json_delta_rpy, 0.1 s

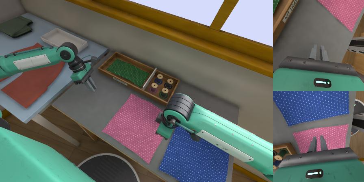R 418 -125 70, 0 0 -100, -100 2 0, 14. L 435 281 50, -5 -46 -88, -92 -31 22, 14. Base. Camera 203 -83 609, 51 24 -83, 51 -86 6

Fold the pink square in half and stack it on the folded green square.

{"left": {"position": {"x": 0.3, "y": -21.3, "z": 1.1}, "rotation": {"roll": 0.1, "pitch": 0.2, "yaw": -1.7}}}
